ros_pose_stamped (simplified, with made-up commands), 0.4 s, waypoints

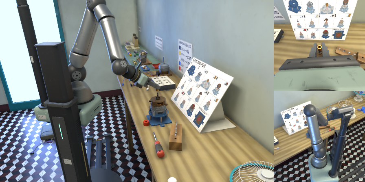R 45 -457 197, 46 -67 -58, -82 -57 0, 16. Base. Camera -994 -691 610, 88 29 -38, 29 -96 -7
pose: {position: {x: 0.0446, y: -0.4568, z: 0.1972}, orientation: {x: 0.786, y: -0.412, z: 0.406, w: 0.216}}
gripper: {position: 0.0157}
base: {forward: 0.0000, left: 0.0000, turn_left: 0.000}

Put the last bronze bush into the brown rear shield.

pose: {position: {x: 0.0482, y: -0.4566, z: 0.1927}, orientation: {x: 0.788, y: -0.410, z: 0.407, w: 0.214}}
gripper: {position: 0.0085}
